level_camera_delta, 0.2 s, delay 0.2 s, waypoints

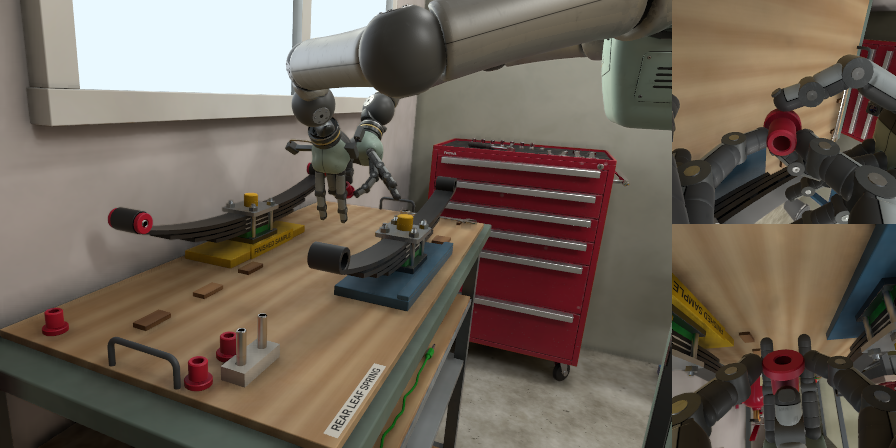R 38 203 1056, -28 71 -64, 91 -1 -42, 29, tips 0 -25 145, 23 102 129, 0 22 147, -23 102 129. L 29 189 1035, 29 71 64, 30 -70 65, 15, tips 0 16 145, 23 -81 144, 0 -17 146, -23 -80 145. Base. Camera 343, 1 26 97, 100 -5 0

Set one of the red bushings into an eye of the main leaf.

R500500500501500501483t500509497i500495505m500486495r500495504 L500500500500500500485t500485494i500500500m500523490r500500500 B500500500
